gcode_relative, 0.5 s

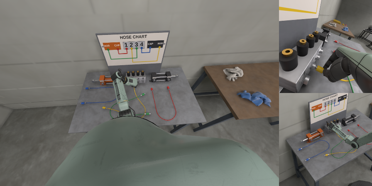R 678 -173 55, 27 -10 -96, -32 -95 1, 0, tips 17 56 144, 21 74 152, 8 54 79, -13 50 71. Base. Head -20 57. Camera 89 -25 831, 51 -19 -84, -35 -94 0

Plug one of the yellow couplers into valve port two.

G91 G1 X-1.1 Y0.4 Z-3.1
M100 (base) 0.3 0.0 0.0
